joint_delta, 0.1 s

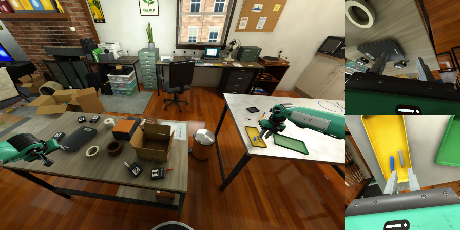R joints 93 63 -116 70 -80 69 16, 616 -588 130, -1 0 -100, -19 -98 0, 24. L joints 64 93 -86 109 -127 57 -106, 481 643 154, 36 34 -87, -68 74 1, 67. Torso joints 660. Base. Head 0 40. Camera 139 0 710, 76 0 -64, 0 -100 0

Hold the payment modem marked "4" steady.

R501501500501499501501500 B500500500 E501500
